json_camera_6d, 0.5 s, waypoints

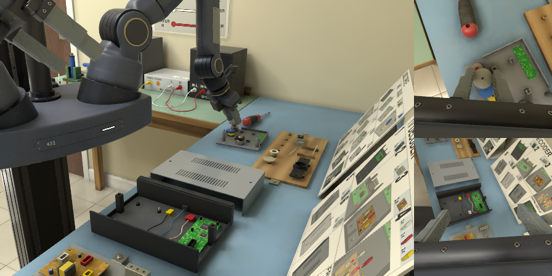R -184 -111 485, 63 51 59, 68 0 -73, 110. L 91 -65 1209, 39 67 63, 62 32 -72, 31. Base. Camera 454, 4 -92 -38
{"right": {"position": [-0.184, -0.111, 0.485], "rotation": [0.374, -0.860, 0.347, 0.683, 0.001, -0.731], "gripper": 0.110}, "left": {"position": [0.091, -0.065, 1.209], "rotation": [0.680, -0.673, 0.290, 0.619, 0.317, -0.718], "gripper": 0.031}, "base": [0.000, 0.000, 0.000]}

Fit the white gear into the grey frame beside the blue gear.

{"right": {"position": [-0.183, -0.111, 0.485], "rotation": [0.374, -0.860, 0.347, 0.683, 0.002, -0.730], "gripper": 0.110}, "left": {"position": [0.090, -0.056, 1.211], "rotation": [0.682, -0.672, 0.288, 0.617, 0.317, -0.720], "gripper": 0.000}, "base": [0.000, 0.000, 0.000]}
